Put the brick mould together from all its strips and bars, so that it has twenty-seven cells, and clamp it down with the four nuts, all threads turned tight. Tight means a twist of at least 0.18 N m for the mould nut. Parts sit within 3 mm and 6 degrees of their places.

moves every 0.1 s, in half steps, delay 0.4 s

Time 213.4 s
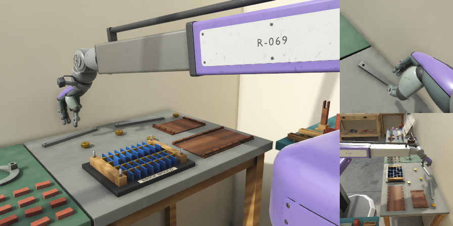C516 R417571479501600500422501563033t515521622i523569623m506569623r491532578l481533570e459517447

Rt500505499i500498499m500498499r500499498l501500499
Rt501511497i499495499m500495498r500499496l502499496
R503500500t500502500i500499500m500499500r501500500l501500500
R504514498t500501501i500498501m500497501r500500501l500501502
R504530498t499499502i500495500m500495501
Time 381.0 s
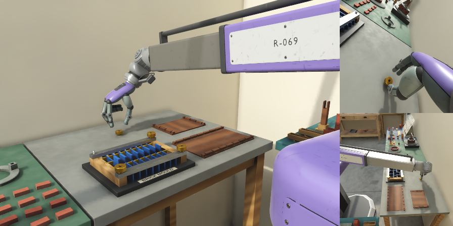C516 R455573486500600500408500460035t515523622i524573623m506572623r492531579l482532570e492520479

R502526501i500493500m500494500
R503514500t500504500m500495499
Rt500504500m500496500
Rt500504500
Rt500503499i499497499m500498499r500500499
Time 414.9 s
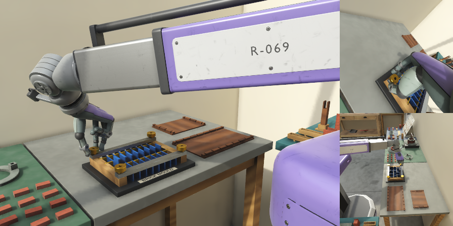C516 R450570423500600500539500592025t515527622i524567623m506567622r492528565l483531557e466516385

R502498501500394503500i499501500r499501505l500501504
R503498502500396503500r500501503
R503498502500396503500r500501503l500501502
R502496501499394502500r500501503l500501502
R500496503499390502500r500501503l500501505
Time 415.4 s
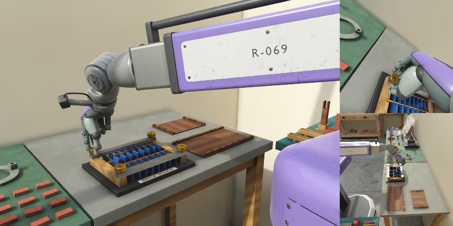C516 R450570422501600499452501588029t514525622i524570623m506569623r492529571l483530562e490516388

R500498503498388503500
R502498501496386502500
R500496500497386500500l500500502
R500496500497386500500
R502496501497386500500
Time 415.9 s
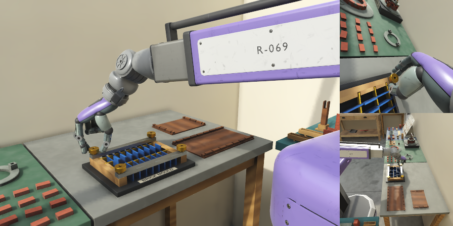C516 R451570422501600501401501514030t514525622i523570623m506570623r492530576l482532566e496516408

R502498501498388499500t501503501i500495500m500496500
R500498500498388499500t501505501i500493500m500494500
R500496500498406499500t500505500i500493500m500494500
R500496500498448499500i500497500m500498500
R503496500498484499500t500505498i500497499m500498498r500500498l500500499
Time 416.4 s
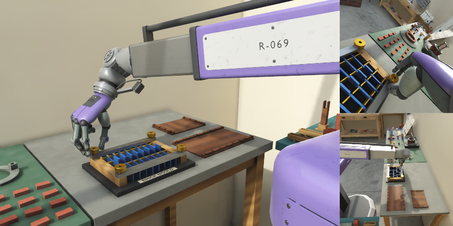C516 R450570423500600501436500423030t514525622i523570623m506570623r492531578l482532570e481516430

Rt501510496i499494498m500495497r500499496l501500497
Rt501514495i499492498m500492497l502499496
R503496500500520500500r500499496l502499496
R503496500500560500500r500499496l501499496
R503498500500592500500r500499496l501499496
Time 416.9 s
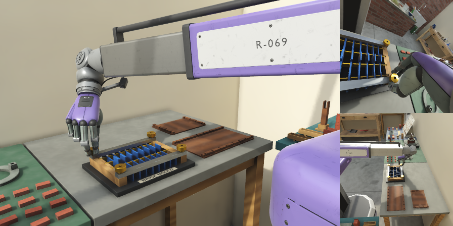C516 R450570423500600500502500400020t515529622i524564623m506565623r492531578l482532570e465517434

R503498500500606500500r500499496l501499496
R503496500500608500500t502513496r500499496l501500496
R503496500500606503500r500499496
R503498500502606501500r500499496l500500498
R503496500502608501500r500499496l500500498
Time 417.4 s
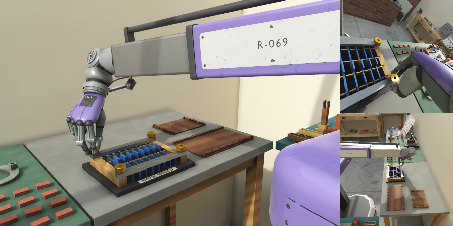C516 R450570423500600500475500403018t515531621i524563623m506564623r492530573l483531564e474517433

R502496501502608501500
R503498500502608501500
R503498500502606501500r500500497l500501499
R503498500502602501500
R502496501503602500500
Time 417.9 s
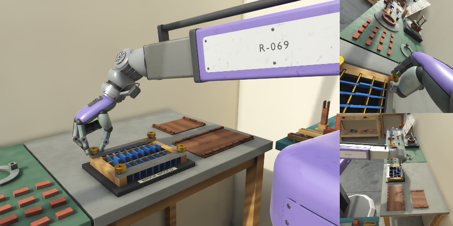C516 R450570423501600499403501474018t515531621i524563623m506564623r492528568l483530559e494516416

R500496500501604498500
R502498501500606500500
R502498501502606501500t507512496i498491498r500501498
R500498500503608500500
R498498499501608498500t511512496m500496498
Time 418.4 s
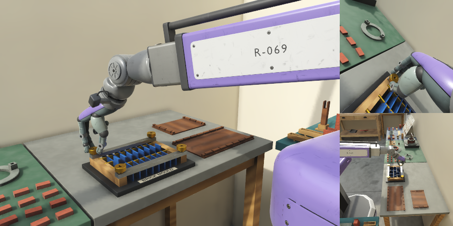C516 R451570422500600499417501555017t513531621i525563623m506564623r492528565l483531557e495516394

R498496499500596497500
R498496499500558497500t514513496m500498499
R499498502
hold
hold
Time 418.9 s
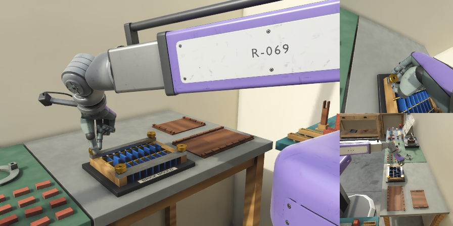C516 R451570423499600500495500600015t509532621i524563623m506561622r492528564l483531556e476516384

R500498500498502499500t506517493i498490497m500495498l501500501
Rt507526489i497485496m499490496
Rt507528487i497484495m499489495
R500498503499508502500t508529487i497482495m500488495
R500498503499546502500
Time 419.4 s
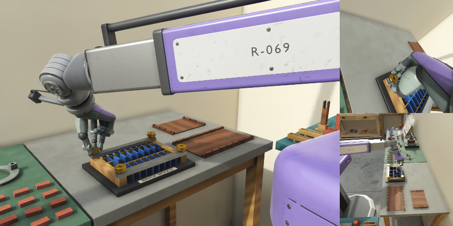C516 R451570422500600500530500595017t515530622i524563623m506562622r493529564l483531556e469516384

R499498504497588500500
R498498503498612499500t510528488i498484496m499490496
R498498503498608499500t513525490i498488497m499491497
R500498503497570498500t516521492i498491498m499492497
R500498503497530498500t514516494i498494498m499492497r499500499
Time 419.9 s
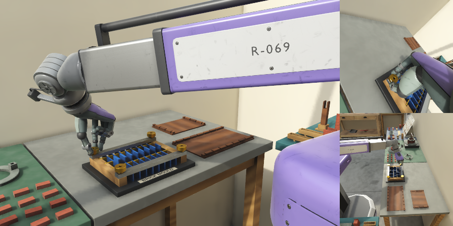C516 R451570423499600501549500587016t512531622i523562623m507562622r493529564l483531556e466516385

Rt504510497i499499500m499494498
Rt494503499
Rt495502500i500499500m500494498
R504498495t499502499i500499500m500498499l501500500
R504496495t501501499m500500499r501500500l501500500
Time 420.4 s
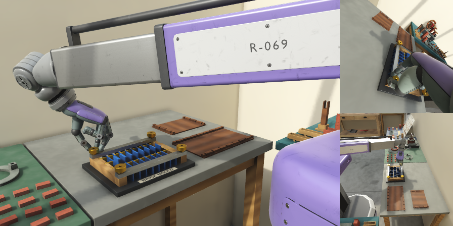C516 R450570424500600501590500543009t524537620i523558622m506564623r492529564l483531556e449516397

Rt501500499i499500500m500501500r501500500l501500500
Ri500501500r500500499l500500501
Rt500499500m500501500r499500500l500500501
Rt499497500i500502500m500503499l499500500
Rt496491501i500509500m500506499r499500503l500500504
Rt493488502i500514500m500506500r499501506l500500505
Rt493492501i501513499m500503500r500501505l500500506
Rt495496501i501505500r500502509l500501509
Rt496501500i501499500m500499500r500502508l500501510
